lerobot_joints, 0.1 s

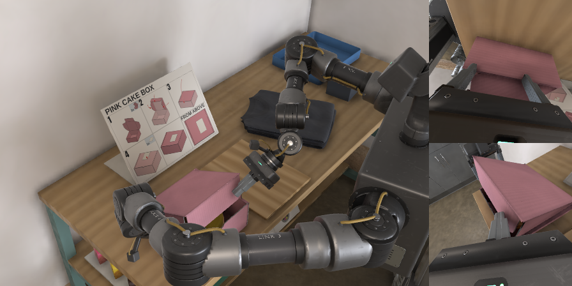R joints 97 12 -109 126 -32 -45 -52, 454 84 181, 45 67 -59, 83 -56 0, 0. L joints 92 42 -104 75 -65 35 25, 571 277 112, -13 -53 -84, 97 -24 0, 99. Torso joints 715. Base. Camera 46 980 1188, 37 -67 -64, -88 -48 1
{"right_j1.pos": 97.2, "right_j2.pos": 12.5, "right_j3.pos": -109.0, "right_j4.pos": 126.4, "right_j5.pos": -31.8, "right_j6.pos": -45.5, "right_j7.pos": -52.3, "right_grip.pos": 0, "left_j1.pos": 92.4, "left_j2.pos": 41.7, "left_j3.pos": -104.1, "left_j4.pos": 75.4, "left_j5.pos": -64.9, "left_j6.pos": 35.3, "left_j7.pos": 25.0, "left_grip.pos": 90, "t1.pos": 715.3, "forward.pos": 0.0, "left.pos": 0.0, "turn_left.pos": 0.0}

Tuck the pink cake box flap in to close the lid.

{"right_j1.pos": 96.5, "right_j2.pos": 12.4, "right_j3.pos": -109.4, "right_j4.pos": 125.9, "right_j5.pos": -31.8, "right_j6.pos": -45.6, "right_j7.pos": -52.7, "right_grip.pos": 0, "left_j1.pos": 91.8, "left_j2.pos": 41.4, "left_j3.pos": -104.4, "left_j4.pos": 75.2, "left_j5.pos": -64.5, "left_j6.pos": 34.6, "left_j7.pos": 25.0, "left_grip.pos": 90, "t1.pos": 714.6, "forward.pos": 0.0, "left.pos": 0.0, "turn_left.pos": 0.0}
